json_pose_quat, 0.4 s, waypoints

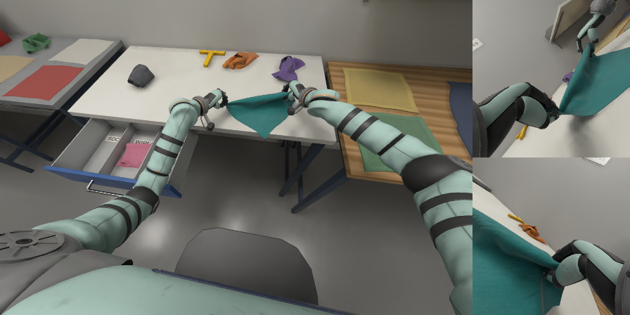R 716 -75 870, 42 32 -85, 82 27 50, 0, tips 14 37 102, 17 49 104, 4 49 104. L 642 159 867, 52 -24 -82, -74 35 -57, 0, tips 13 -39 102, 17 -44 104, 4 -45 104. Base. Head 10 50. Camera 158 13 1306, 49 11 -87, 17 -98 -3
{"right": {"position": [0.716, -0.075, 0.870], "rotation": [0.083, 0.546, 0.792, 0.260], "gripper": 0.000, "thumb": [0.014, 0.037, 0.102], "index": [0.017, 0.049, 0.104], "middle": [0.004, 0.049, 0.104]}, "left": {"position": [0.642, 0.159, 0.867], "rotation": [0.162, -0.512, 0.806, -0.251], "gripper": 0.000, "thumb": [0.013, -0.039, 0.102], "index": [0.017, -0.044, 0.104], "middle": [0.004, -0.045, 0.104]}, "base": [0.000, 0.000, 0.000], "head": [0.174, 0.872]}

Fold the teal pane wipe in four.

{"right": {"position": [0.711, -0.076, 0.867], "thumb": [0.015, 0.047, 0.097], "index": [0.017, 0.039, 0.101], "middle": [0.004, 0.046, 0.103]}, "left": {"position": [0.638, 0.159, 0.865], "thumb": [0.015, -0.049, 0.097], "index": [0.017, -0.036, 0.101], "middle": [0.004, -0.042, 0.102]}}
